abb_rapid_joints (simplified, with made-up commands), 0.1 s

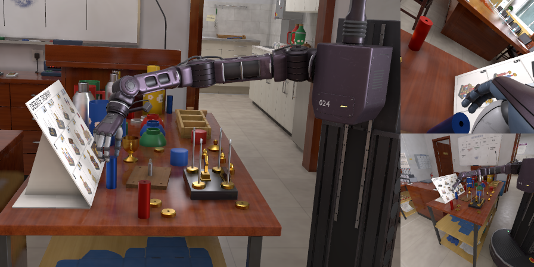R joints 77 52 -83 45 108 -51 -37, 617 -399 855, -1 0 -100, 93 37 0, 44, tips 13 12 105, 20 68 105, 5 68 105, -8 34 56, -18 32 50. Torso joints 607. Base. Camera 1400 667 1245, -71 -66 -23, -69 72 5
MoveAbsJ [76.9,51.8,-82.9,45.5,108.3,-50.9,-37.5], v10, fine, tool0;
g_MoveTo 43.6;
Set_thumb [12.6,11.6,104.6];
Set_index [19.7,67.7,105.3];
Set_middle [5.2,67.8,105.2];
Set_ring [-8.5,33.8,55.5];
Set_little [-18.1,32.3,49.7];
Set_torso [606.7];
Set_base [0.0,0.0,0.0];

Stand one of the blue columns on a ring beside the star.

MoveAbsJ [74.6,50.9,-82.0,44.1,108.8,-49.3,-39.3], v150, fine, tool0;
g_MoveTo 44.0;
Set_thumb [12.7,10.9,104.6];
Set_index [19.7,67.6,105.3];
Set_middle [5.2,67.6,105.2];
Set_ring [-9.3,33.9,55.6];
Set_little [-17.8,32.2,49.6];
Set_base [0.0,-0.1,0.0];
